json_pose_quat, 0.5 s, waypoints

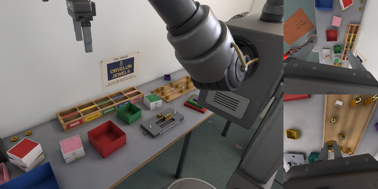R 470 -489 85, 1 0 -100, 96 27 1, 17. L 446 402 527, 0 0 -100, 96 -27 0, 110. Base. Camera -70 665 703, 57 -60 -55, -70 -71 4
{"right": {"position": [0.470, -0.489, 0.085], "rotation": [0.002, 0.604, 0.797, 0.003], "gripper": 0.017}, "left": {"position": [0.446, 0.402, 0.527], "rotation": [0.001, 0.797, 0.604, 0.000], "gripper": 0.110}, "base": [0.000, 0.000, 0.000]}

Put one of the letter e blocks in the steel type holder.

{"right": {"position": [0.432, -0.308, 0.088], "rotation": [0.011, 0.652, 0.758, 0.013], "gripper": 0.000}, "left": {"position": [0.447, 0.402, 0.527]}}
